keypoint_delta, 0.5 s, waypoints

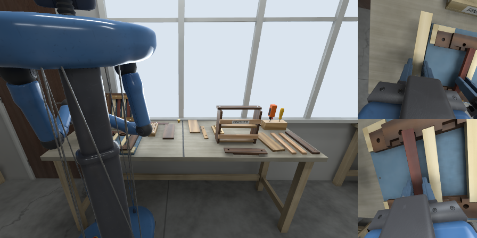R -546 595 1059, -16 93 34, 99 17 -1, 27. L -738 535 1111, 0 95 31, 100 0 -1, 27. Base. Camera 648, 0 38 92, 100 0 0

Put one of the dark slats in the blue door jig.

R501504501526506495473497495 L500500500473500500527500500 B500500500
